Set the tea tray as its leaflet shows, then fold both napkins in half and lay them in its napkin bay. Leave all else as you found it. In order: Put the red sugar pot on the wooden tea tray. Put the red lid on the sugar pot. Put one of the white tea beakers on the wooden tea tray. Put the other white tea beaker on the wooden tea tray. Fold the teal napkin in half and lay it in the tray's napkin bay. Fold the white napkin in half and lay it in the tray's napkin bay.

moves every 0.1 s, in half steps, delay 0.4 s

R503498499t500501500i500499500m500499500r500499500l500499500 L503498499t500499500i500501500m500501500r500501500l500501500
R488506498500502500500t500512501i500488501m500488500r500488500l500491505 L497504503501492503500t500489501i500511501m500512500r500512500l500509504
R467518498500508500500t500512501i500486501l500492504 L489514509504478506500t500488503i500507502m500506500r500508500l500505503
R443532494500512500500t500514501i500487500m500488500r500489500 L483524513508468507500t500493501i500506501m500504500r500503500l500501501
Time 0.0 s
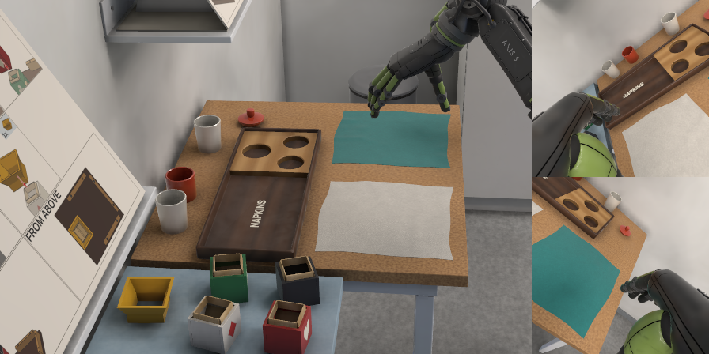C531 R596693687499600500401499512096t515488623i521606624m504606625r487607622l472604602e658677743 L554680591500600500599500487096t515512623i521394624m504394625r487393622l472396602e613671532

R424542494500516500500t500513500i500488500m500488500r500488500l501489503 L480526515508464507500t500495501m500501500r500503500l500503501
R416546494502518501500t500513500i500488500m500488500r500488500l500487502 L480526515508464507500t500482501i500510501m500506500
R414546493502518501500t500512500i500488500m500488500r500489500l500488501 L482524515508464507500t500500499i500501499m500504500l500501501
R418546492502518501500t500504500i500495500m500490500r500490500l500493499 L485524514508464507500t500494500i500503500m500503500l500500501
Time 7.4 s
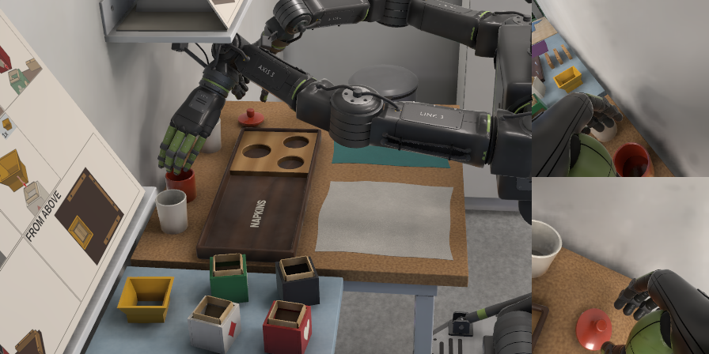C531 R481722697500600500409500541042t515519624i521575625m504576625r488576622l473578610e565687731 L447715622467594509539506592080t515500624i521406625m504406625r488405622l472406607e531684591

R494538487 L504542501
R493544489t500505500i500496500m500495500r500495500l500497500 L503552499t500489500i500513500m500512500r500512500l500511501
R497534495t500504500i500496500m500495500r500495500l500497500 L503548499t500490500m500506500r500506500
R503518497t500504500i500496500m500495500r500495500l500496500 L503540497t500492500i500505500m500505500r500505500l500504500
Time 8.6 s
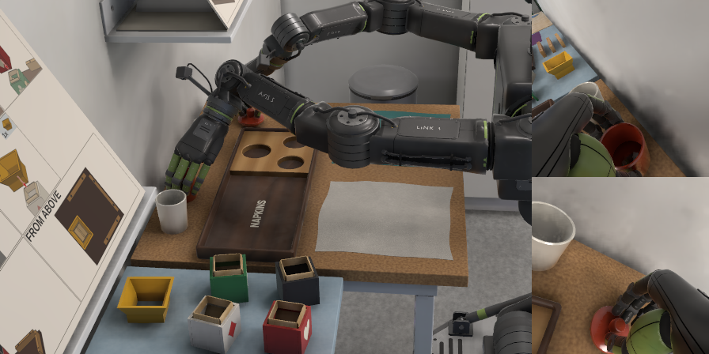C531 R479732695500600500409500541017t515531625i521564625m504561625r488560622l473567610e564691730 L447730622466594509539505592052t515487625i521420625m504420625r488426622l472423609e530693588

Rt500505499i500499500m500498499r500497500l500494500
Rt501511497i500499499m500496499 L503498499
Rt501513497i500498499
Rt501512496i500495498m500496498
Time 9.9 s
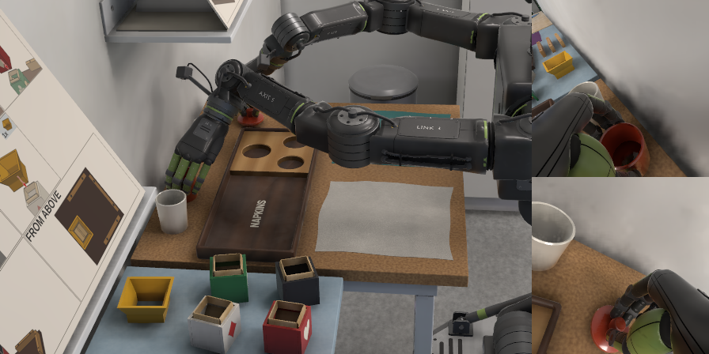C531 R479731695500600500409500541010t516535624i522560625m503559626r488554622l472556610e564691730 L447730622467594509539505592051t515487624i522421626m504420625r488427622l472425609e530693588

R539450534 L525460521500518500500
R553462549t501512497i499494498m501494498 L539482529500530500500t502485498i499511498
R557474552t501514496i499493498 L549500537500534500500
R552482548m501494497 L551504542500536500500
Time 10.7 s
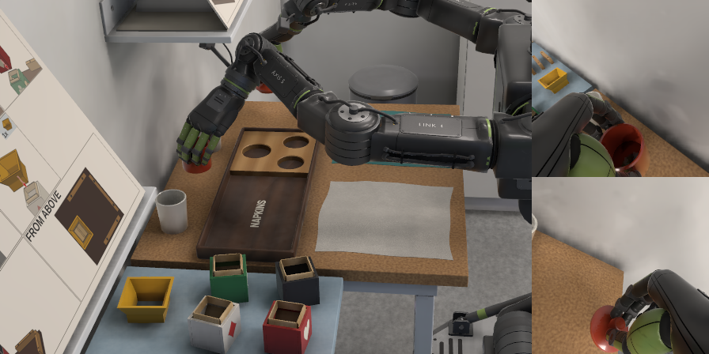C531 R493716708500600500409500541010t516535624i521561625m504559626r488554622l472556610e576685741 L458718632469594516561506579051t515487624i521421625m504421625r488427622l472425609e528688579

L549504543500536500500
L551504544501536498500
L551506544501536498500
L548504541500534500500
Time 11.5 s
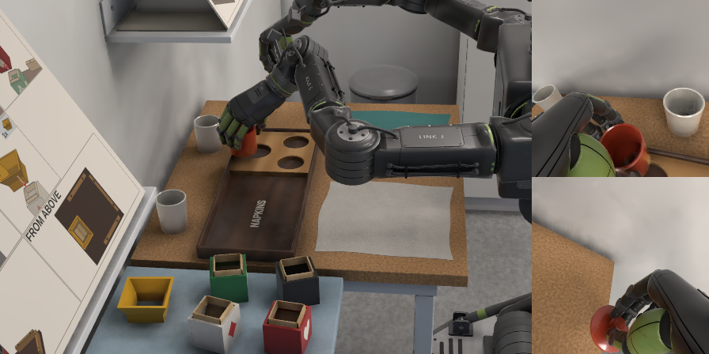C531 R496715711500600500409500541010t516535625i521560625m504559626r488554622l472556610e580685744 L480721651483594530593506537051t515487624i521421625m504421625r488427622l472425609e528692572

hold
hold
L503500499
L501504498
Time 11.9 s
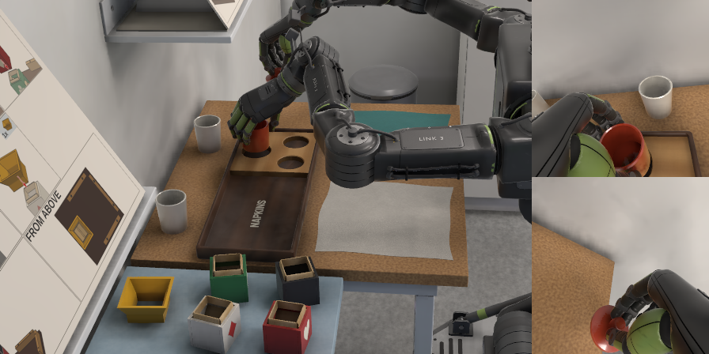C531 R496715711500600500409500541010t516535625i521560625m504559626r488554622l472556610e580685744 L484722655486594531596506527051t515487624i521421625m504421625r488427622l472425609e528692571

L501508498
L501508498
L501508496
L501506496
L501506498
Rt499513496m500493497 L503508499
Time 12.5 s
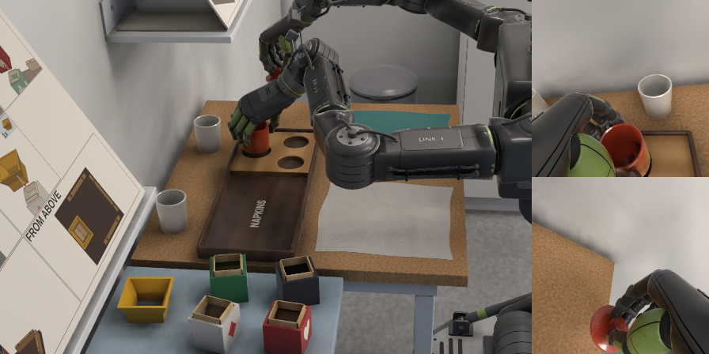C531 R496715711500600500409500541010t516535625i521560625m504559626r488554622l472556610e580685744 L484723655486594531596505527051t515487624i521421625m504421625r488427622l472425609e528693571

L503508499
L501508498
L501508498
L503508499
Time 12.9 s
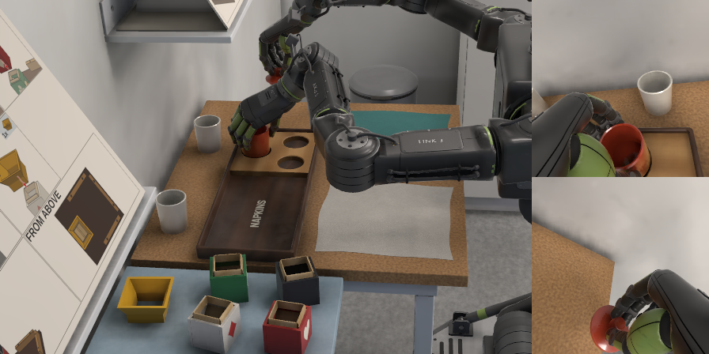C531 R496715711500600500409500541010t516535625i521560625m504559626r488554622l472556610e580685744 L484725655486594531596505527051t515487624i521421625m504421625r488427622l472425609e528695571

L503506497
hold
hold
L501502498t501489499i499508499m501503499
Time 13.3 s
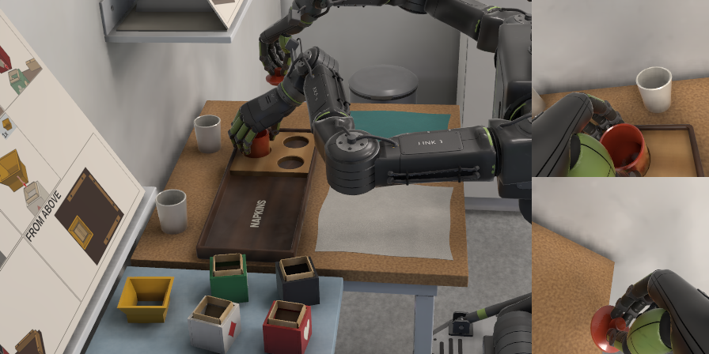C531 R496715711500600500409500541010t515535625i521560625m503559626r488554622l472556610e580685744 L484728655486594531596506528051t515487624i521422625m504421625r488427622l472425609e528696571

Lt500496500i500503500m500501500
L501500498t500501500i500499500m500499500r500499500l500499500
L503498499t500503500i500497500m500497500r500496500l500496500
L503488499t500505500i500495500m500495500r500494500l500494500e499490502
L501474498t500515500i500484500m500485500r500480500l500484499e499480497
L494458487500498500500t500512500i500487500r500480500l501485498
R502496494 L486448472499494497500
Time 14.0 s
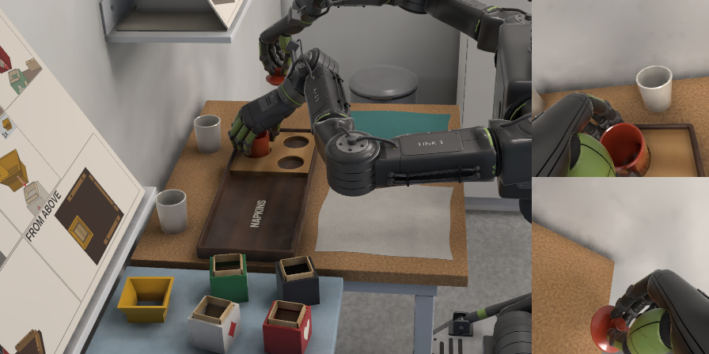C531 R496715711500600500409500541010t515535625i521560625m503559626r488554622l472556610e580685744 L484728655486594531596505527054t516489624i521420625m504420625r488427622l472425610e528696571

R497492476 L471458448499486496500m500498500l500495498
R492494453 L455482426497478495500
R486494428 L446494413496476494500
R481494410 L444494412494476494500t500499500e502490475
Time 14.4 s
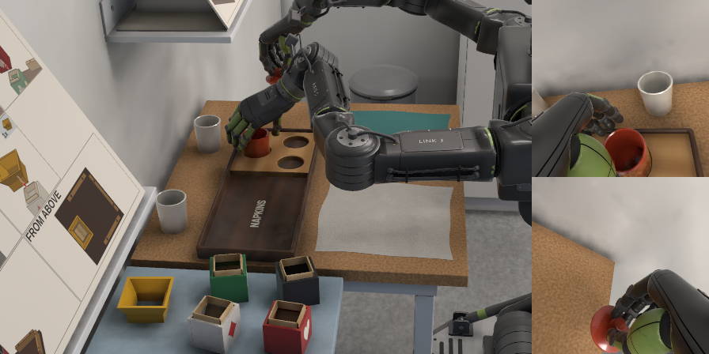C531 R496715711500600500409500541010t515535625i521560625m503559626r488554622l472556610e580686744 L483722653486594531596505529081t515501624i521405625m504406625r488406622l472408608e528691570

R481494403 L446494413496474494500e504486476
R480492405 L446494413496474494500
R482494406 L448496414494474494500
R480490405 L446488415495474496500
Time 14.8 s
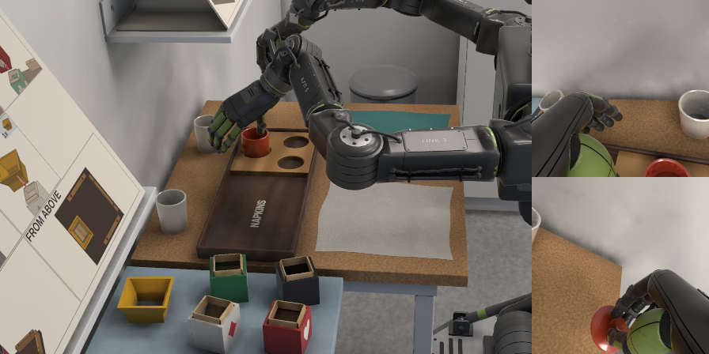C531 R493714700500600500409500541010t515535625i521560625m503559626r488554622l472556610e571684737 L473718638485595526590502543083t515502624i521405625m504405625r488404622l472404607e528689564

R482496406 L448492416495476496500
R482496406499500502500 L448494416496476494500
R484498413 L450494421496476494500e500484513
R484500425 L457494431495478496500
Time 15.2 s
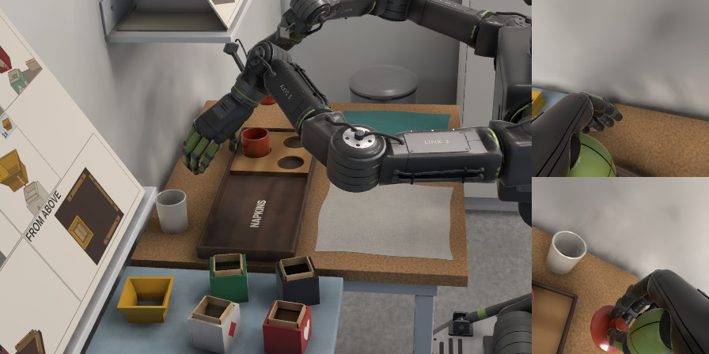C531 R489713680500600500409500541010t515535625i521560625m503559626r488554622l472556610e560682723 L460717619485597520581500559082t515502624i521405625m504405625r488404622l472404607e528687561

R488502446 L469492448494484498500
R495502465t500511496i500494498 L480496466496490499500
R499498483t500509497i500495499m501494497 L492496485
hold
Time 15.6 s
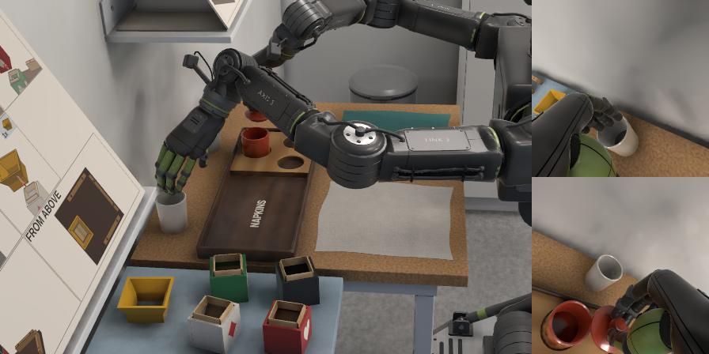C531 R484713660500600500409500542010t515535625i521560625m503559626r488554622l472556610e553679709 L448717602487598514569499573082t515501624i521405625m504405625r488404622l472404607e528684563

hold
L502498501
hold
hold
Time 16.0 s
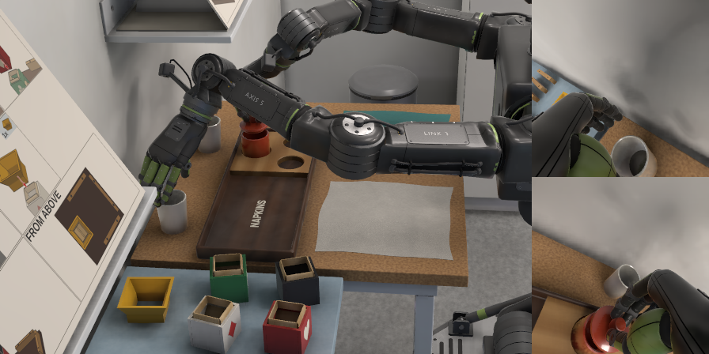C531 R483714653500600500409500542010t515534624i521560625m504559626r488554622l472556610e551679704 L444716595487599511564499577082t515502624i521405625m504405625r488404622l472404607e528684565

hold
hold
hold
R503498503 L503496503
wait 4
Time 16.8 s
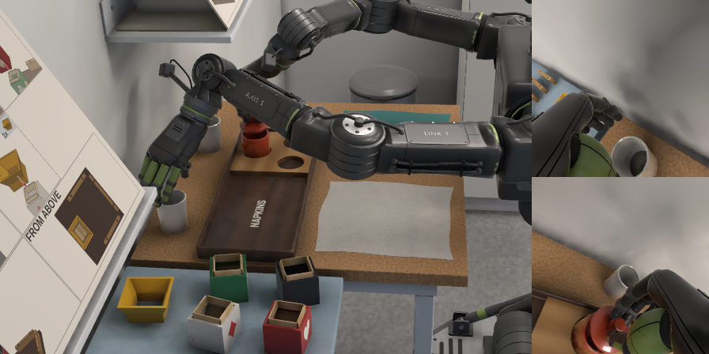C531 R483714654500600500409500541010t515534624i521560625m504558625r488554622l472556610e551679705 L444716595487599511564500577082t515502624i521405625m504405625r488404622l472404607e528684565

R503500499
R503504497
R503506497
R503506497
R503506499
R502508501
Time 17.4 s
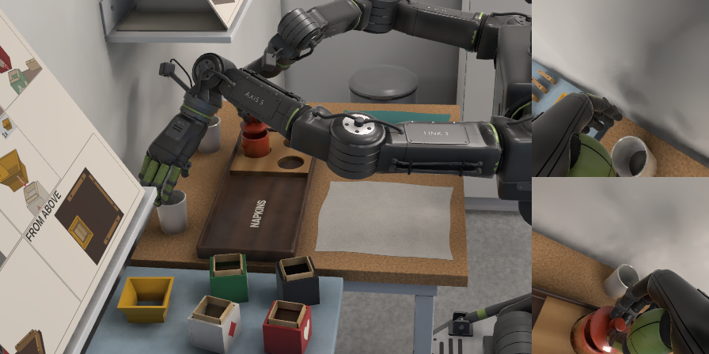C531 R483714654500600500409500542010t515534624i521560625m504558625r488554622l472556610e551680705 L444716596487599511564500577082t515502624i521405625m504405625r488404622l472404607e528684565

R502508501
R502508501
R502506501
R502506501
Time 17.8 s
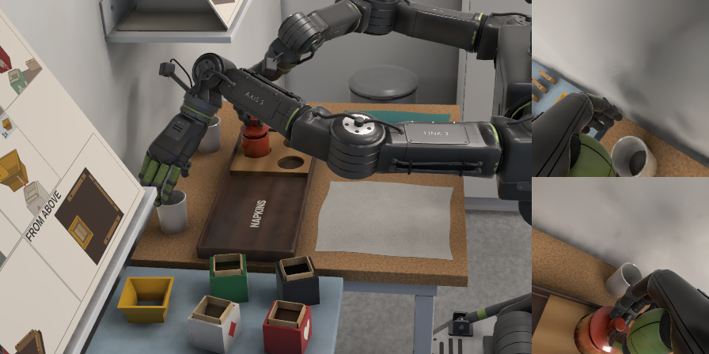C531 R483716653500600500409500541010t515534624i521560625m504558625r488554622l472556610e551681705 L444716596487599511564500577082t515502624i521405625m504405625r488404622l472404607e528684565

hold
hold
Rt500507498i500496498m501496498 L504496499500498500500
Rt500502499i500499499m500499499 L507492498
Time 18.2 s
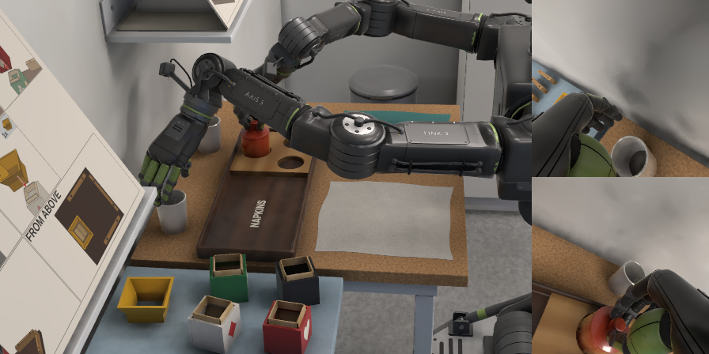C531 R483718653500600500409500541010t515534624i521560625m504558625r488554622l472556610e551682705 L444716596487599511564500577082t515502624i521405625m504405625r488404622l472404607e528684565

R504496501t500499500i500501500m500501500r500501500l500501500 L506492500500498500500
R504492501t500497500i500503500m500503500r500504500l500504500
R502482501t500495500i500505500m500505500r500506500l500506500
R499472502t500484499i500516500m500514499r500519500l500521500
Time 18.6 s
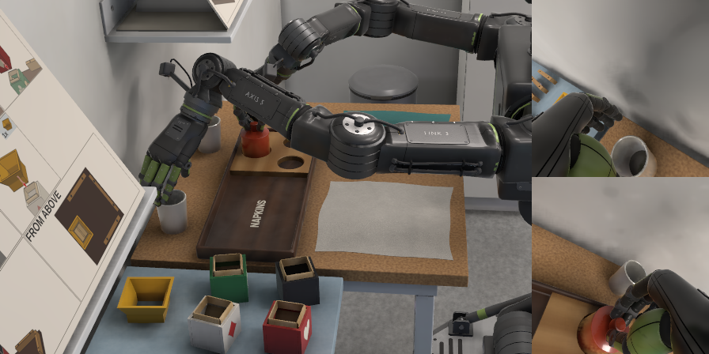C531 R483718653500600500409500541011t515534625i521560625m504559625r488554622l472556610e551682705 L444716596487599511564500577082t515502624i521405625m504405625r488404622l472404607e528684565

R489470507497508503500t500475500i500526501m500526500r500530500l500525501
R478476516494518506500t500472500i500528500m500529500r500529501l500527498
R467490523491528508500l500520496
R462500526491532510500r500511499
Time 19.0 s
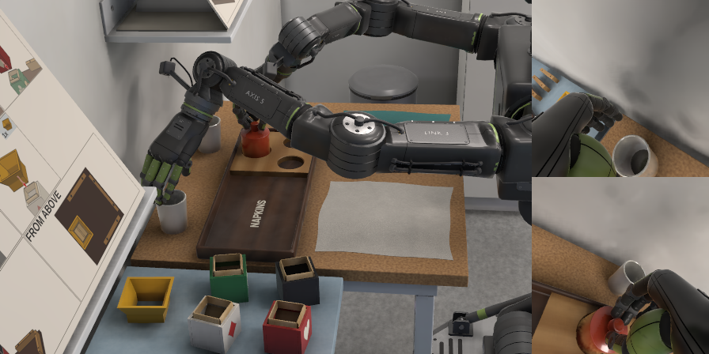C531 R483716653500600500409500541020t515529625i521564625m504563625r488559622l472561610e551680704 L445715595487599511563500578082t515502624i521405625m504405625r488404622l472404607e528683565

R458504526491534510500m500503500
R457502528491534510500
R460504527490534511500
R459504529490536511500
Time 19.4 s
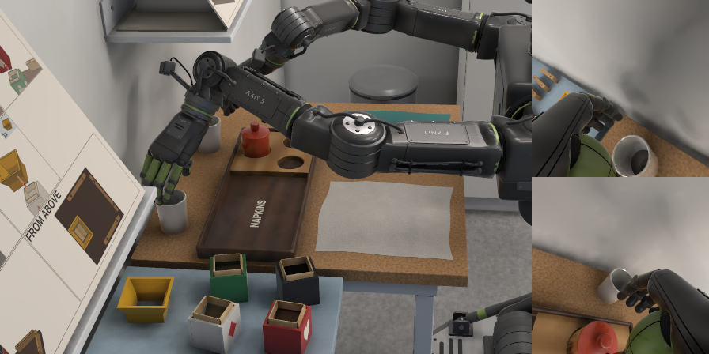C531 R477713656495600495416499555079t515500625i521594625m504594625r487591623l472593608e550680702 L445715595487599511563500578082t515502624i521405625m504405625r488404622l472404607e528683565

R458502526490536511500
R458500526490534511500
R465502522492530510500
R475502519493524508500
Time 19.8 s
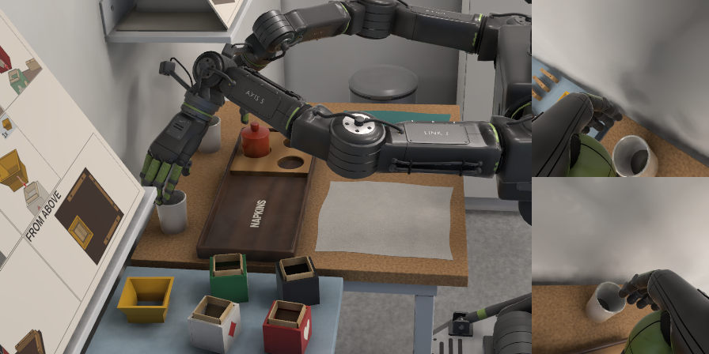C531 R467714662486599490433498574082t515498624i521595625m504595625r487596622l472596607e549681697 L445715595487599511563500578082t515502624i521405625m504405625r488404622l472404607e528683565

R486500512496514505500
hold
hold
hold
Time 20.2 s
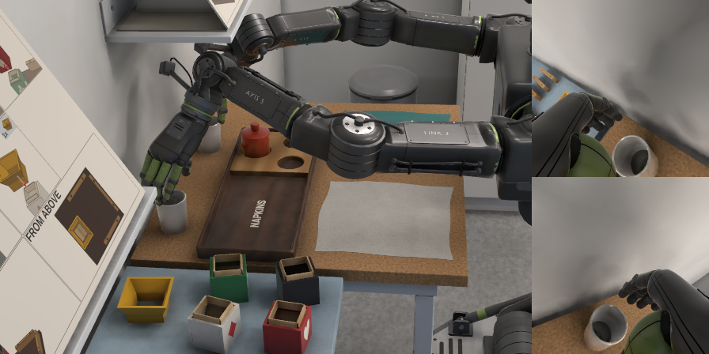C531 R458715667477597488453500588082t515498624i521595625m504595625r487596622l472596607e547681689 L445715595487599511563500578082t515502624i521405625m504405625r488404622l472404607e528683565

R506512502t500512500i500487500m500488500r500488500l501492503 L504512499t500488500i500513500m500512500r500511500l500510503
R506526500 L506526500l500511503
R504534499t500511500i500488500m500488500r500489500l500491502 L506534502t500488500i500512500m500512500r500511500l500510502
R504532501t500510500i500489500m500488500r500488500l500488500 L503532503t500489500i500510500m500512500r500512500l500511500
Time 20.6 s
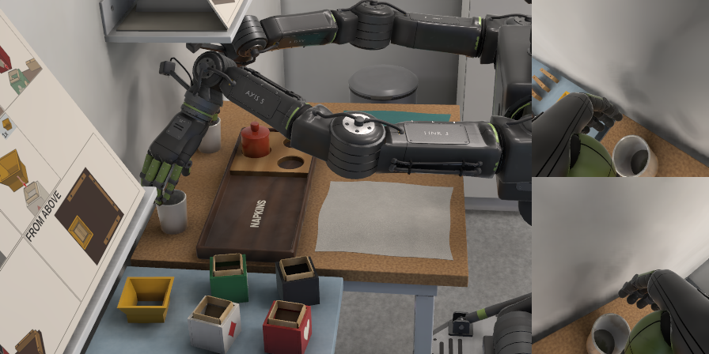C531 R457715668475596488457500590082t515498624i521595625m504595625r487596622l472596607e547681688 L445715595487599511563500578082t515502624i521405625m504405625r488404622l472404607e528683565

R504528501t500510500i500495500m500495500r500495500l500490500 L504530501t499491500i500505500m500505500r500510500l500504500
R504522501t500499500i499500500m500500499r500494500l500496499 L504524501t499501500i500501500m500500499l500504499
R504514501t500505499i499498499m500500499l500498500 L504514501500500500500t500495499i499503499m500501499l500502500
R502506501t500511498i500493499m500497499 L502506501t500488498i499507499m500504499
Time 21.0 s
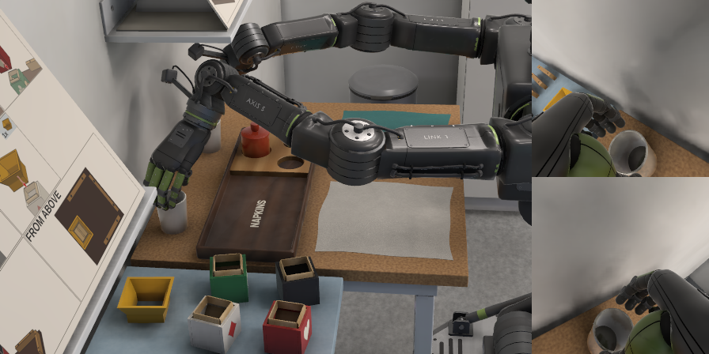C531 R457721668475596488457500590056t515511625i521581625m504582625r487583622l473586610e547685690 L445721595487599511563500578055t516489624i521419625m504418626r488416622l472416610e528687563

Rt500516498i500491499m500495500 Lt501483498i499509499
Lt501485498m500504499
Rt501516498i500488499m500493499r500497500l500497500 Lt501483498i500512499m500507499r500503500l500503500
Rt501517498m501492499
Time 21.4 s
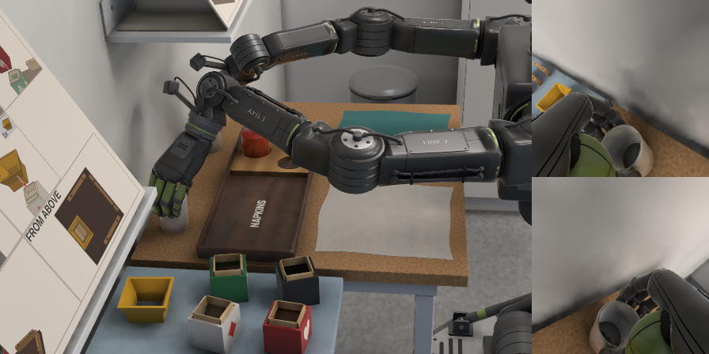C531 R457725668475596488456500590052t516513624i521579625m504580625r487575622l473578609e547687691 L445725595487598511563500578052t515487624i521421625m504420625r488425622l472423609e528689563

Rl500497500
Ri499489499
R504494501 L504494501
R505476504 L505474504
R510454509 L512452508
R525448525e507486536 L536448526e504472499
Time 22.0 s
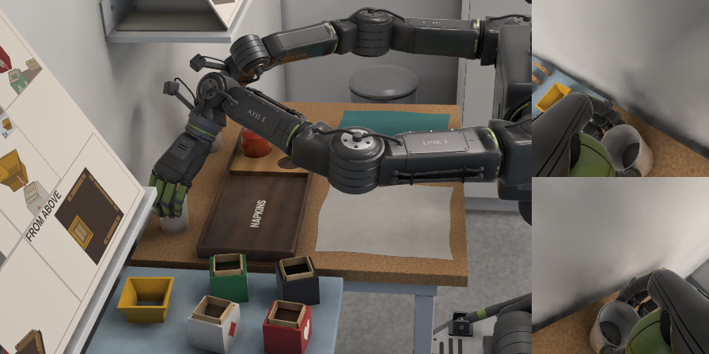C531 R457725668475596488457500590050t515514624i522578625m504579625r488572622l472574609e547687690 L445725595487598511563500578049t515486624i521422625m504421625r488428622l472426610e528689563

R545458544 L558460546
R561474564 L574480562
R569488573 L582492571
R574496577 L586500572e498502514
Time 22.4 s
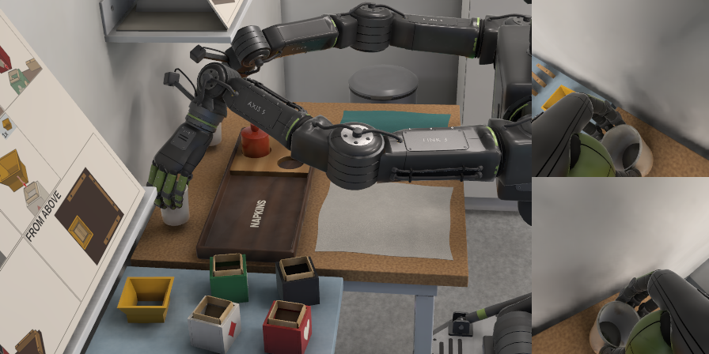C531 R459718670475596488456500590050t515514624i521578626m504578626r488572622l472574609e548684694 L448718598487598511563500578049t515486624i521422625m504421625r488428622l472426610e528686562

R574498577 L588500573e501482517
R574498577 L588500573e503464524
R573498574 L588500573e505454531
R568496569 L588500573e507450536
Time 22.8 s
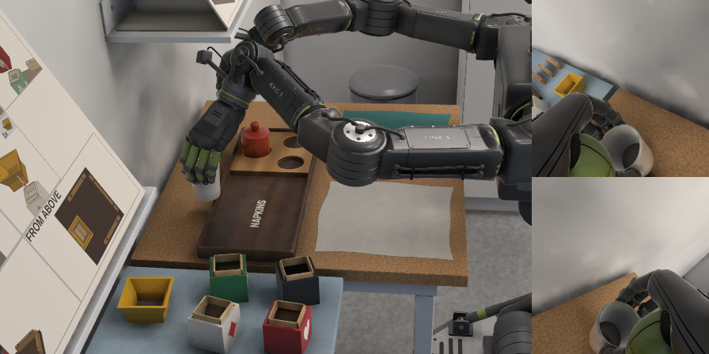C531 R473715685475596488457500590050t515514624i521578626m504578626r488572622l472573609e555684716 L465716611486598511563500578049t515486624i521422625m504421625r488428622l472426610e528685562

R562498560 L586500570e511446544
R546498547 L581500567e515444549
R530496531 L573500560e521442553
R515496513 L555500543e520450542
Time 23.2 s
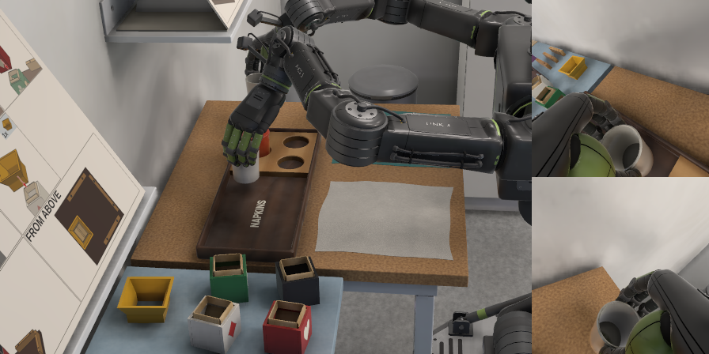C531 R488714701474596488457500590050t515514624i521578626m504578626r488572622l472573609e568685734 L484717627486598511563500578049t515486624i521422625m504421625r488428622l472426610e529676568

L537498527e515466530
R501498496 L519496513e510482516
L508498502
hold
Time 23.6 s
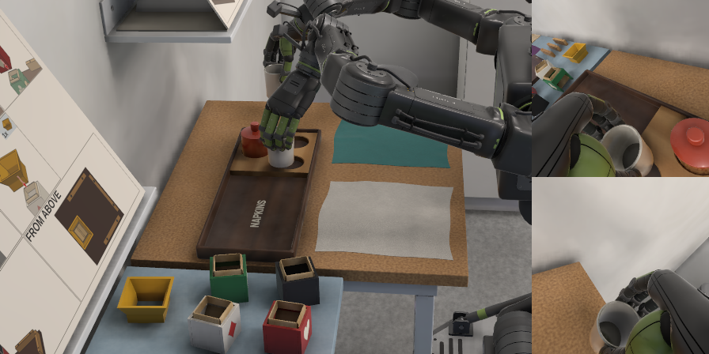C531 R496714708475596488457500590050t515514624i521578626m504578626r488572622l472573609e575686740 L499718639486599510563501578049t515486624i521422625m504421625r488428622l472426610e533664579

hold
hold
hold
R502496494 L499498496
hold
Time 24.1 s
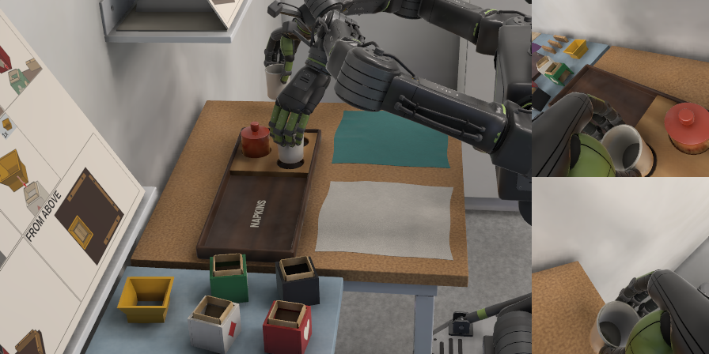C531 R496715708475596488457500590050t515514624i521578626m504578626r488572622l472573609e575686740 L502718641487599511563500578049t515486624i521422625m504421625r488428622l472426610e535662581

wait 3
L503502499
L503506499
L501508498
L501506498
